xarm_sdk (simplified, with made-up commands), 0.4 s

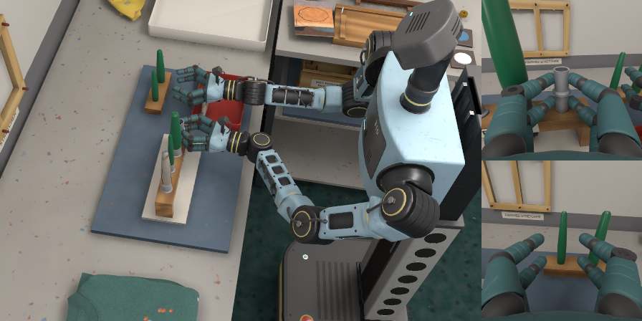R 606 -323 126, 100 -8 -4, -7 -100 6, 45, tips 19 -31 131, 19 31 131, -19 31 131, -19 -30 131. L 580 -150 135, 98 -20 1, -20 -98 -2, 12, tips 19 14 130, 19 -15 131, -19 -14 131, -19 14 131. Base. Camera 468 910 1469, -3 -59 -81, -100 -4 7
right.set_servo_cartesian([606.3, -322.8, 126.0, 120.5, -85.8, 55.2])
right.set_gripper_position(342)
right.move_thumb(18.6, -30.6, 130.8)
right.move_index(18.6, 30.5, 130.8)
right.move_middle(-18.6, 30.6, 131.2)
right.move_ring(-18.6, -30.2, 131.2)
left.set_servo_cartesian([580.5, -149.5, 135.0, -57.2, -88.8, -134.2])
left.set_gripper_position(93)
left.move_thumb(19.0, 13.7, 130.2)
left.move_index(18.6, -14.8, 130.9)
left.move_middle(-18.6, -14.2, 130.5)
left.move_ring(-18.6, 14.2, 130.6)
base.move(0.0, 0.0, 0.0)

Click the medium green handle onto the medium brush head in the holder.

right.set_servo_cartesian([613.7, -320.6, 112.4, 188.0, -89.6, -15.3])
right.set_gripper_position(346)
right.move_thumb(18.6, -31.5, 130.6)
right.move_index(18.6, 30.5, 130.9)
right.move_middle(-18.6, 31.1, 131.1)
right.move_ring(-18.6, -30.5, 131.3)
left.set_servo_cartesian([580.5, -149.9, 134.9, -59.0, -88.7, -132.4])
left.set_gripper_position(0)
left.move_thumb(19.0, -18.5, 110.9)
left.move_index(18.6, 32.0, 87.0)
left.move_middle(-18.6, 31.5, 89.7)
left.move_ring(-18.6, -32.0, 91.1)
